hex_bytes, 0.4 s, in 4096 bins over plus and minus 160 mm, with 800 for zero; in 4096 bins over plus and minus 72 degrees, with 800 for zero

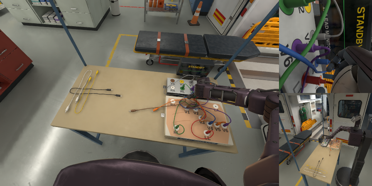R 401 572 410, 66 75 7, -1 -8 100, 19, tips 14 17 91, 14 62 91, 5 36 60, -8 33 55, -18 33 49. Base. Head 8 57. Camera 1490, 0 84 54, 100 0 0

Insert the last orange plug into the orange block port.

65C7943917F791671EC5C7FA81C7F780B7F27F8800808819800800800800800800800800800800800
